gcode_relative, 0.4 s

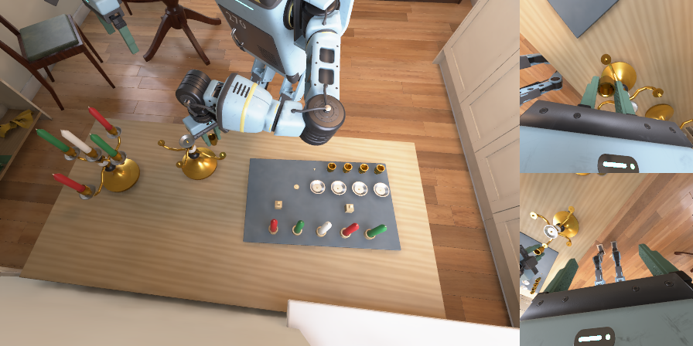R 489 -93 405, 0 0 -100, 0 -100 0, 110. L 473 205 195, 1 1 -100, 99 -14 0, 28. Base. Camera 659 614 837, -29 -31 -91, -69 72 -3

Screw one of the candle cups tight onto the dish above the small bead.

T2 G91 G1 X45.3 Y-54.7 Z24.3 A0.0 B-0.2 C11.7 S19.2
